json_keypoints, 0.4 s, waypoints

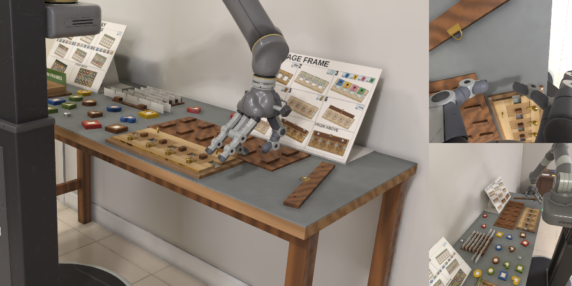R 241 -562 69, -3 3 -100, -93 36 4, 46, tips 0 -36 158, 30 125 157, 0 34 160, -30 122 159. Base. Camera -941 -1239 539, 78 54 -32, 58 -81 6
{"arm": {"points": [244.7, -564.8, 188.8, 272.2, -573.8, 67.7, 210.3, -549.9, 70.1], "thumb": [0.0, -35.7, 158.0], "index": [30.3, 124.8, 157.0], "middle": [0.0, 33.9, 160.3], "ring": [-30.3, 122.4, 159.1]}, "base": [0.0, 0.0, 0.000]}

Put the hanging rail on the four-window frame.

{"arm": {"points": [269.1, -656.5, 187.9, 282.9, -681.0, 66.6, 249.4, -624.0, 69.4], "thumb": [0.0, -36.2, 158.5], "index": [30.3, 124.7, 157.2], "middle": [0.0, 34.6, 160.4], "ring": [-30.3, 125.7, 155.8]}}
